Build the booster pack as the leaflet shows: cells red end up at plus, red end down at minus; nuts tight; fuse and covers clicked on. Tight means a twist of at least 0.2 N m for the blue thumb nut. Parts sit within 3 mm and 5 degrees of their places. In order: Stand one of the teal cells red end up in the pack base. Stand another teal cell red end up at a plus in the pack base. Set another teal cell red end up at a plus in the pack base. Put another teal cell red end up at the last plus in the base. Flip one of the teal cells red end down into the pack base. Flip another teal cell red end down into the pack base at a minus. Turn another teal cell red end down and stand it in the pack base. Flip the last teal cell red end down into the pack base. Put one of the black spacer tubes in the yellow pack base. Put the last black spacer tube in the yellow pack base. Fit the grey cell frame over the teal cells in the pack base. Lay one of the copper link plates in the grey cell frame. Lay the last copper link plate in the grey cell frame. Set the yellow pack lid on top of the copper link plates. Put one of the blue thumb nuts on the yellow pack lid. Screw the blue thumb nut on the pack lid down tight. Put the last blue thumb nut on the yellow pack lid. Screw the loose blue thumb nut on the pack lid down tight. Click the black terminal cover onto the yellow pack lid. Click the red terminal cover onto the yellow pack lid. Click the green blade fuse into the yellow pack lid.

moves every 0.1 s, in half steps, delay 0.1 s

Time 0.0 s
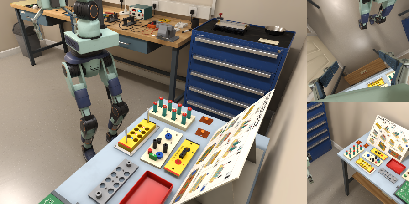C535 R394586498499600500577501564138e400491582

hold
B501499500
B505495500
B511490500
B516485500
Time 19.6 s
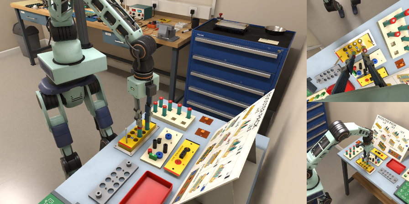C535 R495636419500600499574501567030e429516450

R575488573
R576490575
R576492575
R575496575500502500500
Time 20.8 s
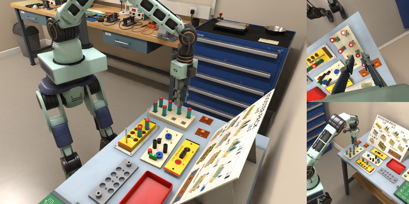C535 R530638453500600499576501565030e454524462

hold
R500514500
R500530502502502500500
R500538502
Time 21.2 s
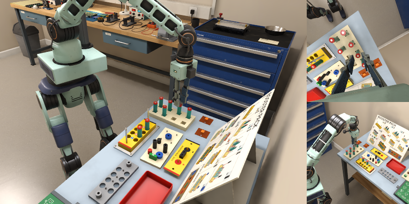C535 R530641453500600499576500564030e455525461

R500534500
R500520500
hold
hold
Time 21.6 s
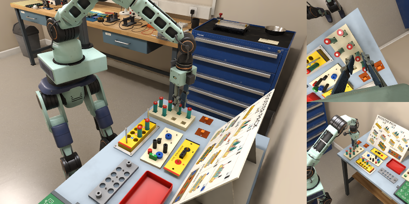C535 R530645453500600500577500564030e457528461

R500500500500500500479
hold
hold
hold
hold
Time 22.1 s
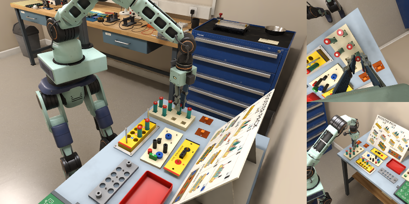C535 R530645453500600500577500564017e457528461

hold
hold
hold
R500484500
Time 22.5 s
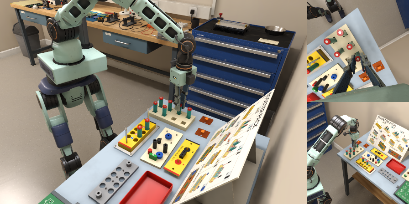C535 R530645453500600500577500564017e457528461

R498468500
R491454494500496500500
R480446488500492500500
R460436477500486500500
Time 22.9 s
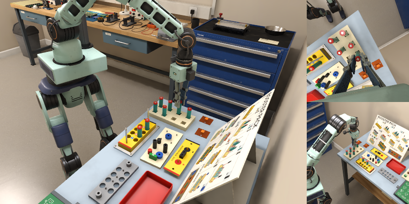C535 R529638452500600499575500566017e452522461

R441430468500478500500
R431432459500474502500e429454489
R425434456500472502500
R422444453500470502500
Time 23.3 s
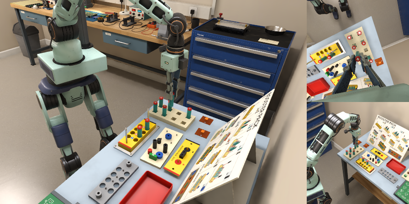C535 R516623445501600499563500577017e437512461

R416456450500468502500
R415474448500466502500
R418498451502468502500
R431534459502474502500
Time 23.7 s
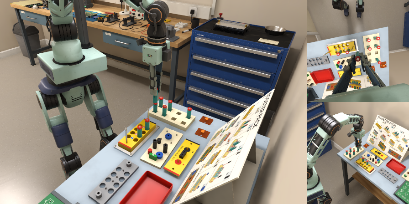C535 R498615434501600499543501590017e422505461

R449564471500480502500
R469582481498488502500e499524463
R486586491500494500500e512532462
R495572497e518528471
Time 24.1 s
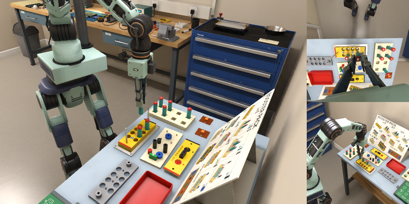C535 R488629429500600499531501595017e421510454

R500544500e513516484
R500520500498500500500
R498506500
hold
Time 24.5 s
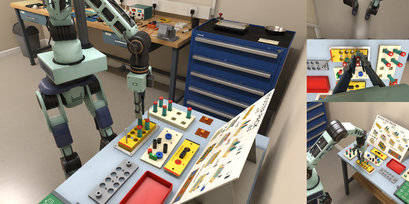C535 R488638429500600499530501595017e423512451

hold
hold
R502504500
R502508500
R502512500
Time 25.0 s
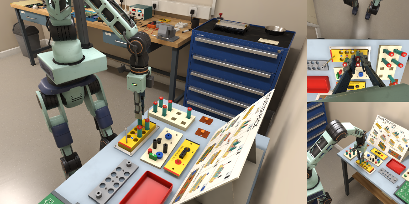C535 R488639429500600499530501595017e424513451

R500512500
R500510500
R500510500
R500512500
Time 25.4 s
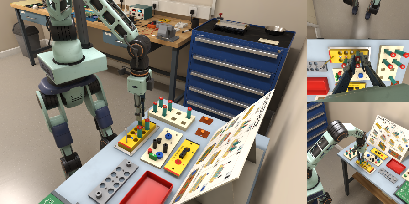C535 R488641429500600499530501595017e425514450

R500512500
R500510500
R500510500
R500508500
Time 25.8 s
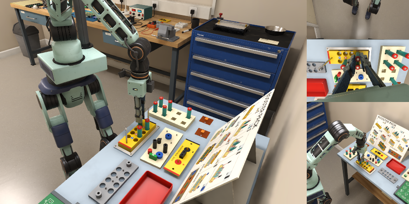C535 R488644429500600499530501595017e426515449

hold
hold
R500502500500500500510
R500502500500500500506
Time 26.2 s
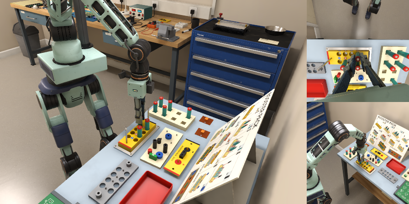C535 R488644429500600499530501595018e426515449

hold
hold
R500494500
R500480500
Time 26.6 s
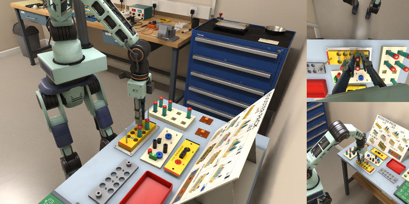C535 R488644429500600499530501595023e426515449

R500464500
R504446501500502500500
R513434505500506500507
R538430514500512500500
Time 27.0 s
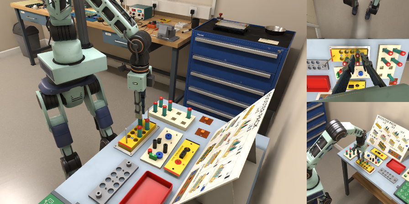C535 R489633429500600499532501595023e423510454

R563438523502518500500
R586458530502524500500
R599482535500530500500e563526503
R603502535500532500500
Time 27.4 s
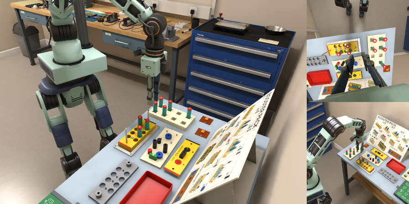C535 R506624435500600499549501587030e432512457

R603516535500532500500
R601526535500532500500
R597534534500530498500
R589542533498528498500
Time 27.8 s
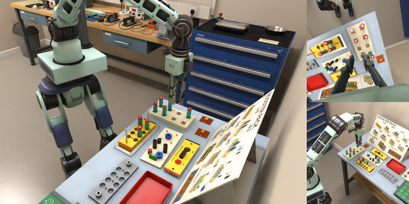C535 R528629442499600500568501573030e450523458

R572544525498522498500
R550540516498514498500
R525530507500508498500
R508514502
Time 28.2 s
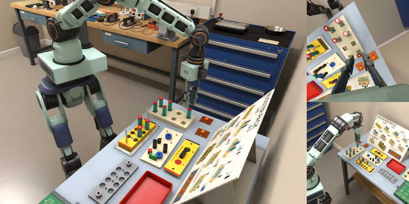C535 R540637446499600499576501564030e461532461

hold
hold
R500506498498500498500
R500516498
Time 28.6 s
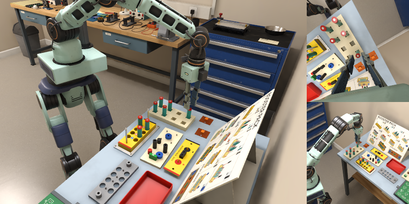C535 R540638446500600499577500564030e461532461

R500526500
R502532500
R500528500
R500520500e502510492
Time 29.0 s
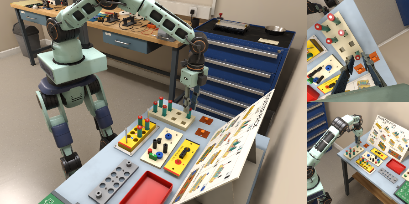C535 R540644446500600499577500564030e462535460

R500510500
hold
R500500500
R500500500500500500479
hold
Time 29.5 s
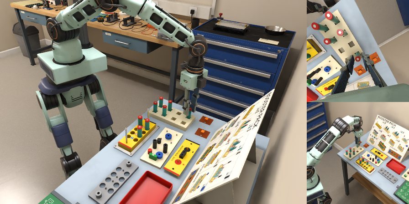C535 R540645446501600499577500564030e462536459

hold
hold
hold
hold
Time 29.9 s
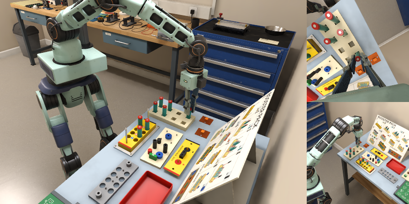C535 R540645446500600499577500564017e462536459

hold
hold
R500484500
R498468500
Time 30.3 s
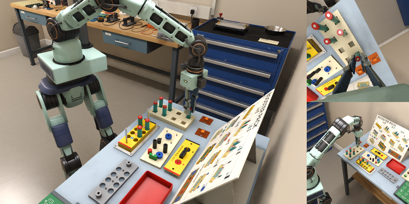C535 R540645446500600499577500564017e462535459

R491464496
R478468489500498500500
R454464476
R430460465
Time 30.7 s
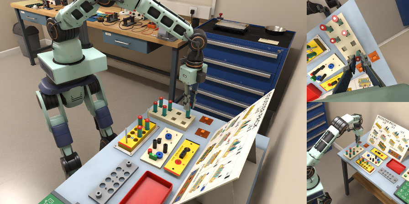C535 R537638445501600499576500565017e456528459

R415458458
R409462455500498502500
R407466454e427454489
R404470452500498502500
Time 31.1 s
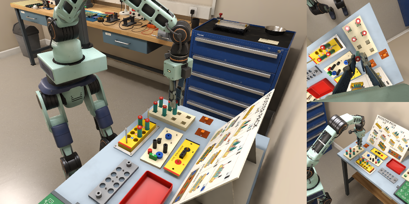C535 R518629436501600498575500566017e440516457

R400478449
R402486451502498502500
R402500451
R406516452500498502500
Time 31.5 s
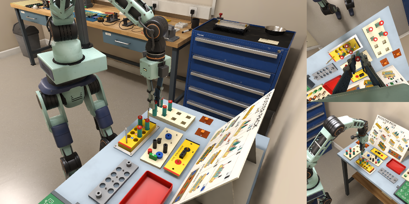C535 R497625425501600499575500567017e426509457

R424538462
R444556472
R471554484
R489540494500500500500
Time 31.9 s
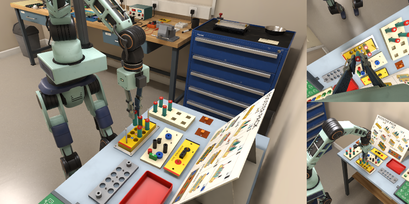C535 R481634418500600499574501567017e422510453

R498522500
hold
hold
R500498500
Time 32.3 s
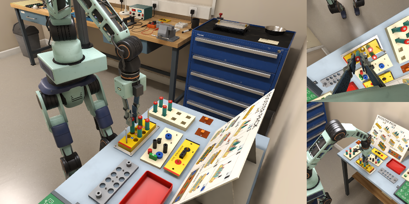C535 R481638418500600499574501567017e422511452

hold
R500504500
R500508498e498508489
R500510498
R500510500
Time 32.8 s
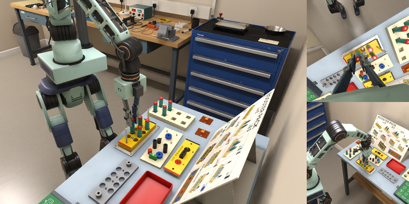C535 R481640418500600499574501567017e422512451

R500510502
R500512500
R500512500
R500510500
